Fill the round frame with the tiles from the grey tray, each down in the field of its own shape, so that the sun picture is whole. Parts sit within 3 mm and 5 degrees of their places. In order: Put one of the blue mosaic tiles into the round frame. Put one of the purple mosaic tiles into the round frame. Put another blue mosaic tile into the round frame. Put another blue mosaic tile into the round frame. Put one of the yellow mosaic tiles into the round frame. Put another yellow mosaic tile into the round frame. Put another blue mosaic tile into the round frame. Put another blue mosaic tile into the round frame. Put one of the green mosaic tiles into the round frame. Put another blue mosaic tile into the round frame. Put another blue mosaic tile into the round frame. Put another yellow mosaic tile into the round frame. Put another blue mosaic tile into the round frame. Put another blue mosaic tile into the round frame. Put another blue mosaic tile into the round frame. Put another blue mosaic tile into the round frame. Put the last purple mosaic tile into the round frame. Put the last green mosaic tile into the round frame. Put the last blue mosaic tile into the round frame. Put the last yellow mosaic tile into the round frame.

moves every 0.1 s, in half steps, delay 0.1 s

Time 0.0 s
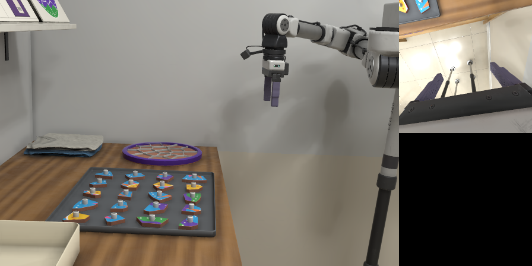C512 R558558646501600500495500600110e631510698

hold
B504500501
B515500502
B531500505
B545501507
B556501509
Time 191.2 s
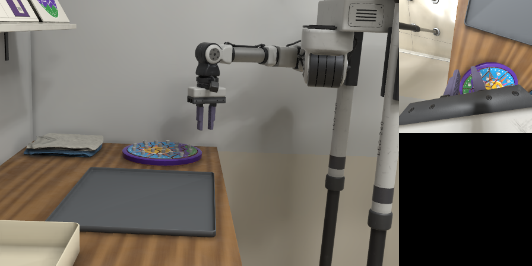C512 R510581653500600500410500456026e591524691

hold
hold
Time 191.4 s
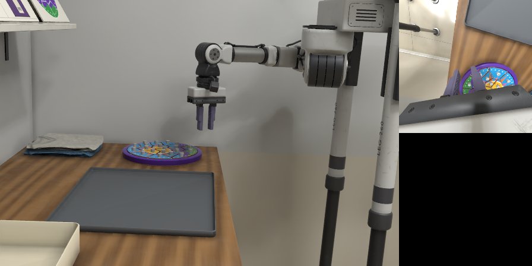C512 R510581653500600500410500456026e591524691

done
